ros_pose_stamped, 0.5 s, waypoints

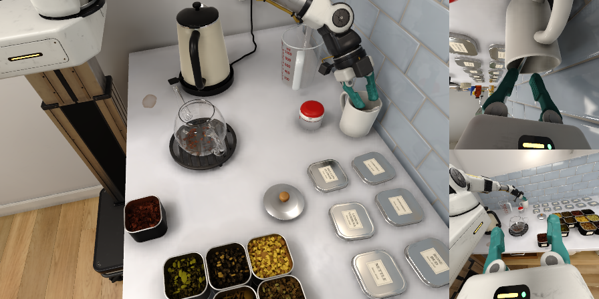R 344 -15 377, -9 99 -8, 99 9 7, 72. L 250 776 115, 58 31 -75, -22 95 23, 20. Camera 697 383 587, -63 7 -78, 20 98 -7
right_pose: {position: {x: 0.3441, y: -0.0149, z: 0.3771}, orientation: {x: -0.477, y: -0.561, z: -0.476, w: 0.482}}
right_gripper: {position: 0.0720}
left_pose: {position: {x: 0.2500, y: 0.7763, z: 0.1145}, orientation: {x: -0.067, y: 0.934, z: 0.145, w: 0.320}}
left_gripper: {position: 0.0197}

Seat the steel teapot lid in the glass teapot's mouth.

right_pose: {position: {x: 0.3445, y: -0.0146, z: 0.3770}, orientation: {x: -0.476, y: -0.561, z: -0.476, w: 0.482}}
left_pose: {position: {x: 0.2449, y: 0.7696, z: 0.1565}, orientation: {x: -0.051, y: 0.938, z: 0.150, w: 0.310}}
